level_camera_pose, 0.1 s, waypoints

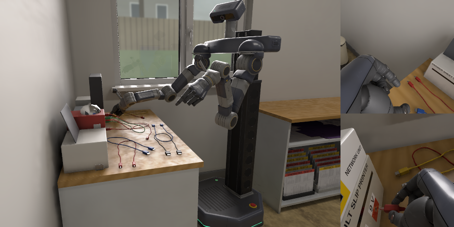R -407 376 1517, -73 68 1, 2 0 100, 1, tips 13 36 124, 16 57 125, 7 45 63, -10 42 56, -22 42 51. L 38 180 955, -72 68 14, 20 1 98, 19, tips 15 -23 124, 15 -71 125, 6 -43 74, -10 -40 66, -22 -39 59. Base. Camera 1175, 0 23 97, 100 0 0
R398594629427568501502500600001t500500500i500500500m500500500r500500500l500500500 L509545489428568514520501598019t500500500i500500500m500500500r500500500l500500500 B500500500

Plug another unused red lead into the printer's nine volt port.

R398594629426567501501500600000t504521492i503480491r500500501l501500500 L509545489428568514519500598019m500500499l501499499
